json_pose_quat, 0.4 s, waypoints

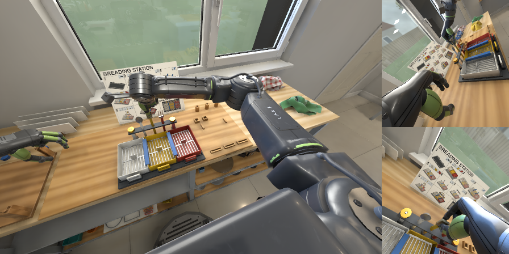R 556 3 991, 4 1 -100, 100 -5 4, 0, tips 15 37 124, 16 54 125, 7 45 63, -10 42 56, -22 41 51. L 481 338 980, 14 -20 -97, -56 79 -25, 41, tips 15 -19 124, 24 -75 125, 6 -75 125, -10 -40 66, -21 -39 59. Base. Camera 97 -25 1375, 62 -23 -75, -35 -94 0
{"right": {"position": [0.556, 0.003, 0.991], "rotation": [0.012, 0.723, 0.690, 0.017], "gripper": 0.000, "thumb": [0.015, 0.037, 0.124], "index": [0.016, 0.054, 0.125], "middle": [0.007, 0.045, 0.063], "ring": [-0.010, 0.042, 0.056], "little": [-0.022, 0.041, 0.051]}, "left": {"position": [0.481, 0.338, 0.980], "rotation": [0.039, -0.301, 0.946, -0.119], "gripper": 0.041, "thumb": [0.015, -0.019, 0.124], "index": [0.024, -0.075, 0.125], "middle": [0.006, -0.075, 0.125], "ring": [-0.010, -0.040, 0.066], "little": [-0.021, -0.039, 0.059]}, "base": [0.000, 0.000, 0.000]}

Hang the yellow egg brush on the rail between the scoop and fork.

{"right": {"position": [0.556, 0.002, 0.980], "thumb": [0.016, 0.045, 0.121], "index": [0.018, 0.046, 0.122], "ring": [-0.011, 0.042, 0.056], "little": [-0.021, 0.041, 0.051]}, "left": {"ring": [-0.010, -0.040, 0.065]}}
